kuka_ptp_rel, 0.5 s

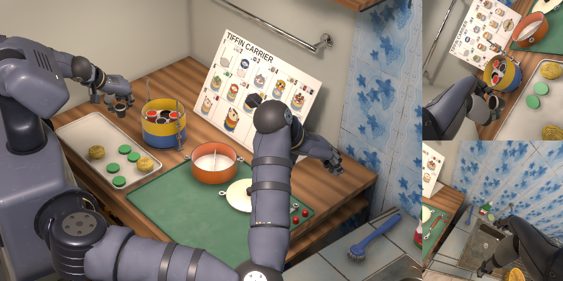R joints 84 46 -53 104 -117 99 -134, 569 -227 392, 0 0 -100, 100 0 0, 96, tips 15 -12 123, 21 106 124, 4 106 125, -13 107 122, -28 104 102. L joints 52 103 -78 115 53 -30 25, 419 524 141, 7 25 -97, -99 14 -3, 16, tips 15 -24 124, 15 -67 125, 6 -43 64, -10 -41 58, -21 -41 52. Torso joints 710. Base. Camera -93 -1064 1332, 36 69 -63, 88 -47 -1

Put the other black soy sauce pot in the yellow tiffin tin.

L: PTP_REL {A1 1.63, A2 -16.66, A3 12.57, A4 -20.98, A5 32.91, A6 -8.77, A7 -47.81}
L: GRIP(1.4)
L: SET_middle({middle_x 0.0, middle_y -1.8, middle_z -1.5})
L: SET_ring({ring_x -0.8, ring_y -1.8, ring_z -2.2})
L: SET_little({little_x -0.4, little_y -1.0, little_z -0.6})
